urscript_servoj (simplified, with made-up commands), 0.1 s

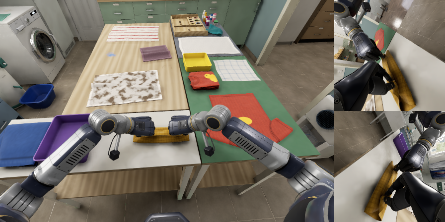R joints 53 50 -90 103 62 -56 -54, 467 -67 48, 42 0 -91, 1 100 0, 0, tips 14 33 124, 18 46 124, 6 45 63, -10 42 56, -22 42 51. L joints 52 43 -85 102 59 -61 -58, 469 65 49, 42 0 -91, 0 100 0, 0, tips 16 -41 125, 17 -55 126, 6 -45 63, -10 -43 56, -22 -42 51. Torso joints 623. Base. Camera 110 -4 621, 65 -3 -76, -5 -100 0
right: servoj([0.9283, 0.8646, -1.5763, 1.7946, 1.0734, -0.9776, -0.9406])
right: rq_move(255)
right: set_thumb([0.014, 0.033, 0.124])
right: set_index([0.018, 0.046, 0.124])
right: set_middle([0.006, 0.045, 0.063])
right: set_ring([-0.010, 0.042, 0.056])
right: set_little([-0.022, 0.042, 0.051])
left: servoj([0.9143, 0.7590, -1.4777, 1.7873, 1.0327, -1.0686, -1.0160])
left: rq_move(255)
left: set_thumb([0.016, -0.041, 0.125])
left: set_index([0.017, -0.055, 0.126])
left: set_middle([0.006, -0.045, 0.063])
left: set_ring([-0.010, -0.043, 0.056])
left: set_little([-0.022, -0.042, 0.051])
set_torso([0.623])
set_base([0.000, 0.000, 0.0000])

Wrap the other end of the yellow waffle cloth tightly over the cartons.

right: servoj([0.9287, 0.8620, -1.5793, 1.7920, 1.0718, -0.9757, -0.9427])
right: set_thumb([0.018, 0.062, 0.112])
right: set_index([0.023, 0.021, 0.109])
right: set_middle([0.006, 0.044, 0.063])
right: set_ring([-0.011, 0.043, 0.056])
left: servoj([0.9129, 0.7580, -1.4788, 1.7842, 1.0325, -1.0674, -1.0166])
left: set_thumb([0.019, -0.071, 0.110])
left: set_index([0.022, -0.027, 0.111])
left: set_ring([-0.011, -0.043, 0.056])
left: set_little([-0.021, -0.041, 0.051])
